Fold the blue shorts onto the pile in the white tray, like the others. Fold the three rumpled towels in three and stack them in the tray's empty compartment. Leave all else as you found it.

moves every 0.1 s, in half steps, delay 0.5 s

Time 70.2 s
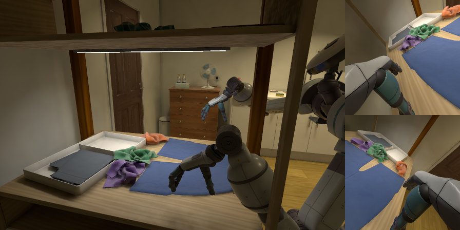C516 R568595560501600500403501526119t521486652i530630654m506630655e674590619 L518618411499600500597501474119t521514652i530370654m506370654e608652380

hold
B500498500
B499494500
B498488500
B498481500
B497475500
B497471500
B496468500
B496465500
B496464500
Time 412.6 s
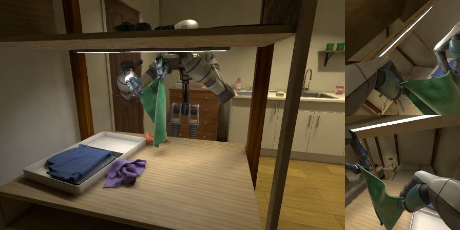C516 R448548549551583477472491404000t521547655i530565656m505562655e400576672 L483523531488588453559544568000t521456654i531438655m506439653e591558597

R473456503501500534500 L491502505514496498500e483482491
R470456503500500533500 L490502504514498498500
R470458503500500533500 L493502501514498498500
R469460504499500531500 L488502505513498499500
R456472511499500523500 L469502507510498499500
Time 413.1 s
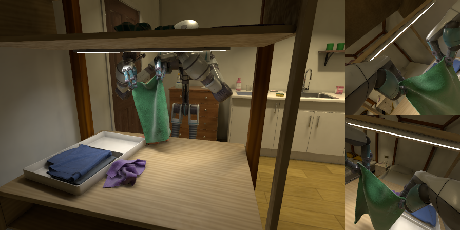C516 R440538550527594477475483405000t521548654i530565656m505562655e394565668 L481524533490592463558536573000t521456654i531438655m506439653e587556595

R438486516501502513500 L444502513506500500500
R425498522 L424504518503502500500
R418504524500504500500 L417504519501504499500
R418504524501504499500 L417502519e458466490
R421504524 L420502519500504500500e477442481
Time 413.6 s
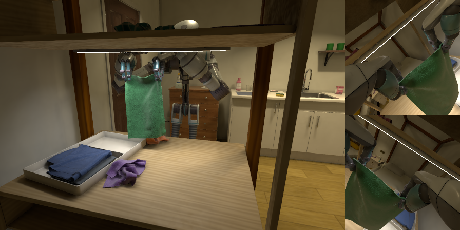C516 R431527551498597477481477405000t521548654i530565656m505562655e388552664 L478525534492596475556525579000t521456654i531438655m506439653e582552593

R423502522503502500500 L423502517500504500500e478440482
R424504524503504500500 L423506517503504500500e458462493
R421504524 L419504518e442480502
R418506524500504500500 L417504519501504501500
R418504524501504499500 L417502519500504500500
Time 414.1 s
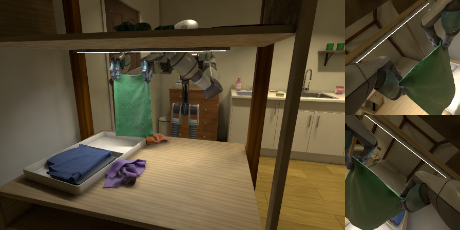C516 R409526557492597478480477405000t521548654i530565656m505562655e379549676 L458526539493597478558522579000t521456654i531438655m506439653e568545591

R427502521 L424502518
R454502512500502500500 L453502511500502500500
R486500505
R503500500
L506498497
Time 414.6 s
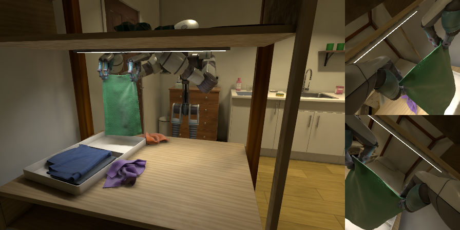C516 R389527563492598480477478405000t521548654i530565656m505562655e373547688 L437527543492598480561520577000t521456654i531438655m506439653e553538591

hold
hold
R496502501
R496502501 L497500503
R499500501
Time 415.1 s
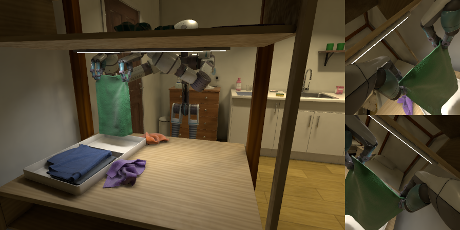C516 R381527565492598480476479405000t521548654i530565656m505562655e371546691 L429527545493598480561520576000t521456654i531438655m506439653e548537592

hold
hold
hold
hold
hold
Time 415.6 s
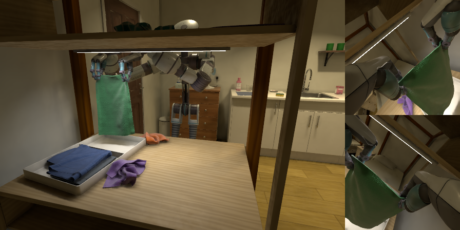C516 R380528565492598480476479405000t521548654i530565656m505562655e371546692 L428527546492598480561520576000t521456654i531438655m506439653e548537592

hold
hold
hold
hold
hold
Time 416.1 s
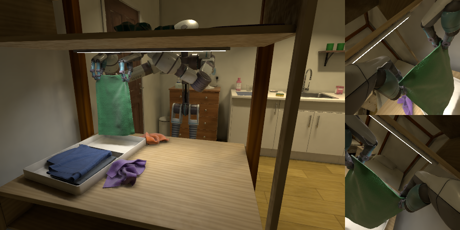C516 R381528566492598480476479405000t521548654i530565656m505562655e371546692 L429527546492598480561520576000t521456654i531438655m506439653e548537592

hold
hold
hold
hold
hold
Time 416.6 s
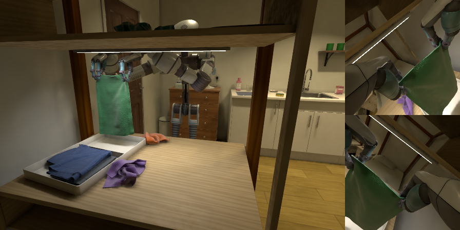C516 R381527565492598480476479405000t521548654i530565656m505562655e371546692 L429527546492598480561520576000t521456654i531438655m506439653e548537592

hold
hold
hold
hold
hold
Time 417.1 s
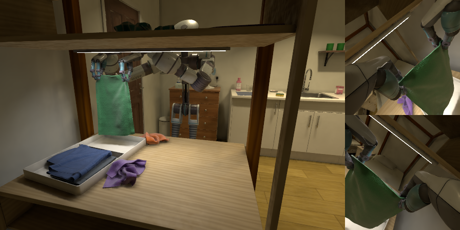C516 R381527565492598480476479405000t521548654i530565656m505562655e371546692 L429527546492598480561520576000t521456654i531438655m506439653e548537592

hold
hold
hold
hold
hold
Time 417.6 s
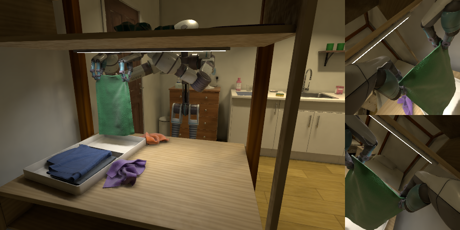C516 R381528565492598480476479405000t521548654i530565656m505562655e371546692 L429527546492598480561520576000t521456654i531438655m506439653e548537592

hold
hold
R502510509501500499500 L502510509501500501500
R506522519 L506520519503500500500
R509528524503500500500 L509526524
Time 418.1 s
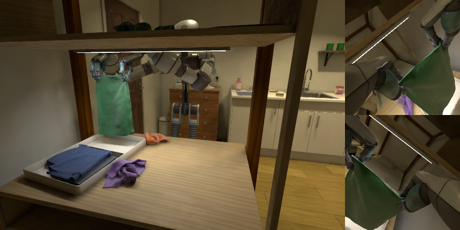C516 R381528565492598480476479405000t521548654i530565656m505562655e371546692 L429527546492598480561520576000t521456654i531438655m506439653e548537592

R509524524 L507522526501500499500
R508524523501500499500 L508524523
R508528523503500497500 L508524523504500499500
R508528523 L508526523
R508526523504500499500 L506524521
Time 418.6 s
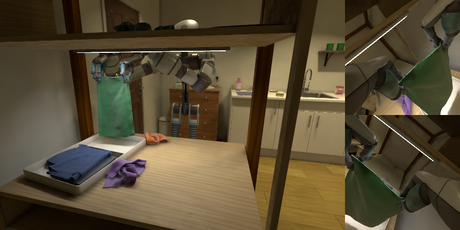C516 R382531569492598481476480405000t521548654i530565656m505562655e370548695 L430531549492598482561519576000t521456654i531438655m506439653e549540593

R506526519 L506524519501500499500e511512500
R505524514 L505522514
R503524506 L503524506
R500522500 L499524501
R499522496 L497522497
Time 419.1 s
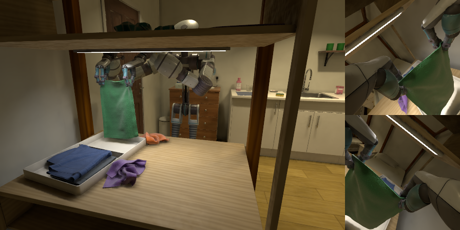C516 R384538575493598483476482405000t521548654i530565656m505562655e369550703 L432537555493598483561518577000t521456654i531438655m506439653e552546594

R497524494 L497522494
R495522488 L496522487
R492518480 L492520480
R490516474 L490516474
R488516473 L488516473
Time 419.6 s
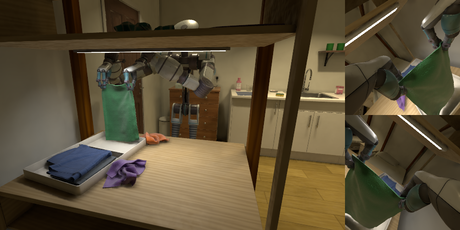C516 R384544576493598484476483405000t521548654i530565656m505562655e369552706 L432542557493598484562517577000t521456654i531438655m506439653e553548594

R488514473 L491514473
R490514474 L490514474
R490514474 L490514474
R490514474 L488514475
R490514474 L488514475
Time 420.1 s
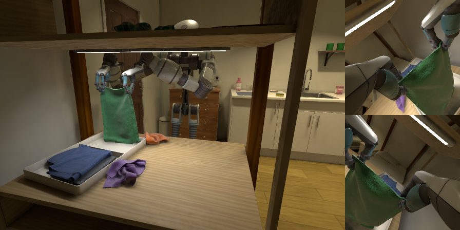C516 R383549572493598484476483404000t521548654i530565656m505562655e370554704 L430547552493598484562517577000t521456654i531438655m506439653e553550595

R490516474 L490516474
R490520477 L491518476
R491520478 L492522477
R491520478 L492522480
R491520478 L492522480
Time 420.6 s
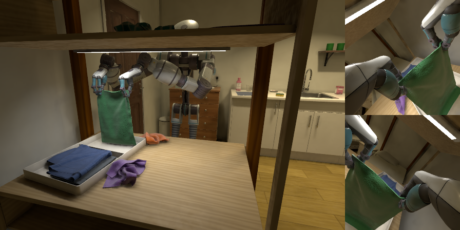C516 R380553565493599484476483404000t521548654i530565656m505562655e373556699 L427551545493598484562517577000t521456654i531438655m506439653e551550596

R492524480 L491522481e496498501
R494526481 L492526483
R494526484 L492526483
R494526484 L494528484
R492526483 L492526486
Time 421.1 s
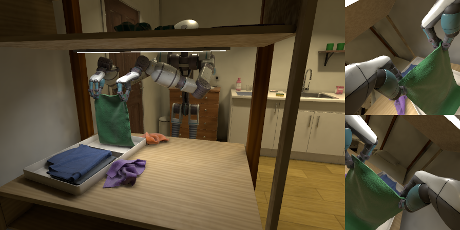C516 R377558559494599484476483404000t521548654i530565656m505562655e375557695 L425556539493598484562517577000t521456654i531438655m506439653e549550596

R492526483500500500500 L494526484500500500500
R494526484501500499500 L494528484503500500500
R494526484 L494528484
R495528486 L495528486501500499500
R495530488503500500500 L495528488501500499500
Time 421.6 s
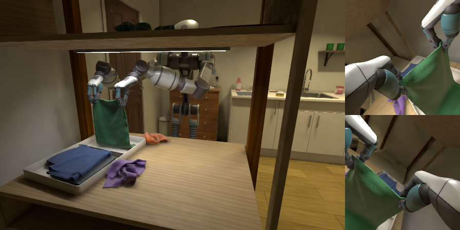C516 R375565554493599484476483404000t521548654i530565656m505562655e377560693 L423563534493598484562517577000t521456654i531438655m506439653e547551597

R496530490 L496528490503500500500
R496526490503500500500 L496528493503500500500
R499518496 L499518496
L499506499
hold
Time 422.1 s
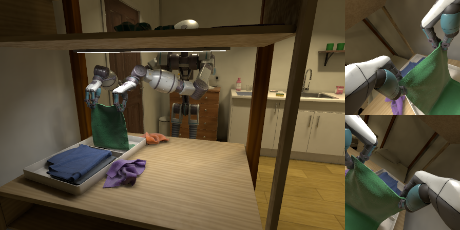C516 R373573550494599486476485404000t521548654i530565656m505562655e379562690 L421571530494599486562515577000t521456654i531438655m506439653e544552599

hold
hold
hold
R500500497 L501500499
L503500497
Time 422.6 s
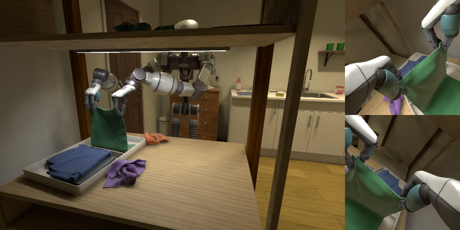C516 R373576549494599487476486404000t521548654i530565656m505562655e380563689 L421575529494599487562514578000t521456654i531438655m506439653e543553599

hold
hold
hold
hold
hold
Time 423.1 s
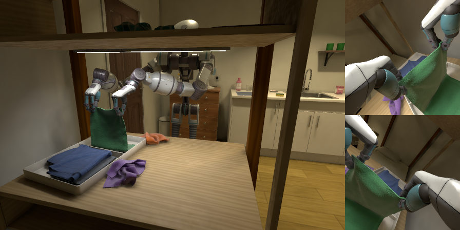C516 R373576549494599487476486404000t521548654i530565656m505562655e380563689 L421575529494599487562514578000t521456654i531438655m506439653e544553599

hold
hold
hold
hold
hold
